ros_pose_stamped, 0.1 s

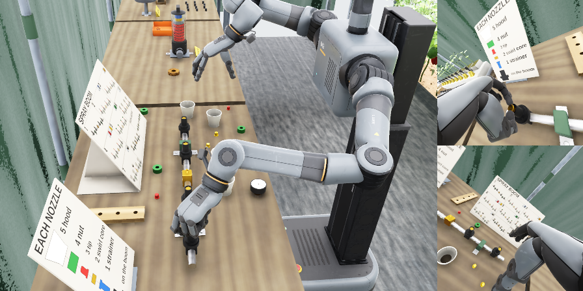R 505 3 1120, 0 0 -100, 100 0 0, 96, tips 17 -13 122, 29 106 123, 6 107 125, -18 107 121. L 605 527 948, -1 0 -100, -79 -62 0, 3, tips 17 -31 107, 25 -57 109, 6 -44 65, -13 -41 58. Base. Camera 623 1250 1716, -9 -81 -57, -100 9 2
right_pose: {position: {x: 0.5050, y: 0.0032, z: 1.1196}, orientation: {x: 0.707, y: 0.707, z: 0.000, w: 0.000}}
right_gripper: {position: 0.0960}
right_thumb: {thumb_x: 0.0168, thumb_y: -0.0127, thumb_z: 0.1219}
right_index: {index_x: 0.0291, index_y: 0.1060, index_z: 0.1235}
right_middle: {middle_x: 0.0056, middle_y: 0.1070, middle_z: 0.1246}
right_ring: {ring_x: -0.0180, ring_y: 0.1068, ring_z: 0.1211}
left_pose: {position: {x: 0.6050, y: 0.5275, z: 0.9477}, orientation: {x: 0.899, y: -0.438, z: -0.003, w: 0.000}}
left_gripper: {position: 0.0033}
left_thumb: {thumb_x: 0.0170, thumb_y: -0.0306, thumb_z: 0.1071}
left_index: {index_x: 0.0249, index_y: -0.0574, index_z: 0.1088}
left_middle: {middle_x: 0.0056, middle_y: -0.0435, middle_z: 0.0654}
left_ring: {ring_x: -0.0134, ring_y: -0.0412, ring_z: 0.0583}
base: {forward: 0.0000, left: 0.0000, turn_left: 0.000}

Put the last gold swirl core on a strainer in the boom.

right_pose: {position: {x: 0.5054, y: 0.0035, z: 1.1195}, orientation: {x: 0.707, y: 0.707, z: 0.000, w: 0.000}}
left_pose: {position: {x: 0.6051, y: 0.5276, z: 0.9455}, orientation: {x: 0.899, y: -0.438, z: -0.004, w: 0.001}}
left_gripper: {position: 0.0062}
left_thumb: {thumb_x: 0.0170, thumb_y: -0.0281, thumb_z: 0.1070}
left_index: {index_x: 0.0249, index_y: -0.0598, index_z: 0.1087}
left_middle: {middle_x: 0.0056, middle_y: -0.0432, middle_z: 0.0659}
left_ring: {ring_x: -0.0135, ring_y: -0.0410, ring_z: 0.0591}
